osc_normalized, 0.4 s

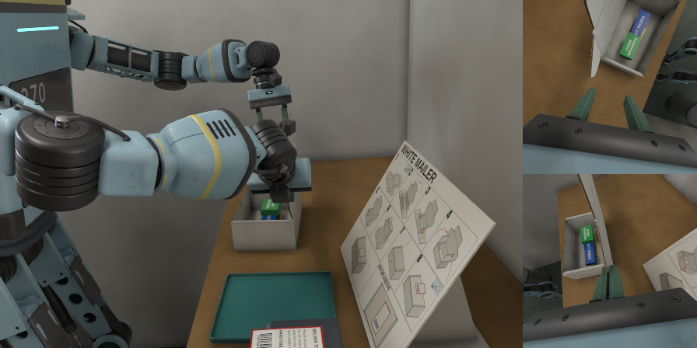R 560 -80 152, 14 71 -69, 99 -16 3, 2. L 549 258 196, 7 -23 -97, -100 -4 -7, 51. Base. Camera 533 -913 497, -3 94 -33, 100 0 -9

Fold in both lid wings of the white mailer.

[0.000, 0.000, 0.000, 0.000, 0.000, 0.000, 0.95, 0.214, -0.041, 0.037, -0.134, -0.024, 0.100, 0.06, 0.000, 0.000, 0.000]
